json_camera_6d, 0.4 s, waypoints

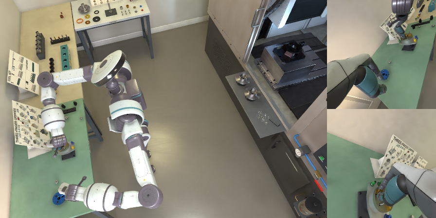R -800 302 1821, 9 44 90, -95 -25 21, 0, tips 21 44 152, 24 70 154, 9 56 79. L -595 544 1552, 4 54 84, 95 24 -20, 6, tips 22 -39 153, 24 -77 155, 8 -55 93. Base. Camera 1805, -5 -53 -84
{"right": {"position": [-0.800, 0.302, 1.821], "rotation": [-0.313, 0.866, -0.389, -0.946, -0.245, 0.214], "gripper": 0.000, "thumb": [0.021, 0.044, 0.152], "index": [0.024, 0.070, 0.154], "middle": [0.009, 0.056, 0.079]}, "left": {"position": [-0.595, 0.544, 1.552], "rotation": [0.313, -0.807, 0.500, 0.949, 0.242, -0.202], "gripper": 0.006, "thumb": [0.022, -0.039, 0.153], "index": [0.024, -0.077, 0.155], "middle": [0.008, -0.055, 0.093]}, "base": [0.000, 0.000, 0.000]}

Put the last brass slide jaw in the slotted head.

{"right": {"position": [-0.800, 0.300, 1.828], "rotation": [-0.319, 0.811, -0.490, -0.945, -0.237, 0.223], "gripper": 0.000, "thumb": [0.023, 0.053, 0.150], "index": [0.025, 0.061, 0.151], "middle": [0.009, 0.056, 0.078]}, "left": {"position": [-0.595, 0.543, 1.552], "rotation": [0.313, -0.807, 0.501, 0.949, 0.241, -0.203], "gripper": 0.006, "thumb": [0.022, -0.039, 0.153], "index": [0.023, -0.076, 0.155], "middle": [0.008, -0.054, 0.092]}, "base": [0.000, 0.000, 0.000]}
